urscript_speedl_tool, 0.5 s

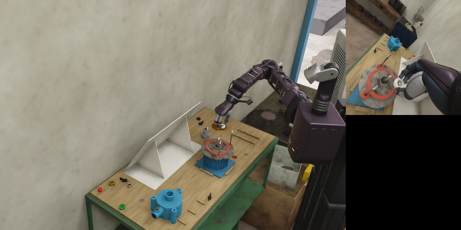R 283 1004 1484, -2 100 -1, -80 -2 -60, 20, tips 13 23 104, 20 56 105, 5 54 105, -8 36 47, -18 36 42. Base. Camera 1238, 2 54 84, 100 -5 0

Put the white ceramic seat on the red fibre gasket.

speedl(in_tool([0.032, 0.051, 0.030, 0.01, -0.01, -0.17]), a=5)
rq_move(240)
set_thumb([-0.002, -0.008, 0.002])
set_index([0.000, 0.000, 0.000])
set_middle([0.000, 0.002, 0.001])
set_ring([0.000, 0.000, 0.000])
set_little([0.000, 0.000, 0.000])
set_base([0.000, 0.000, 0.000])
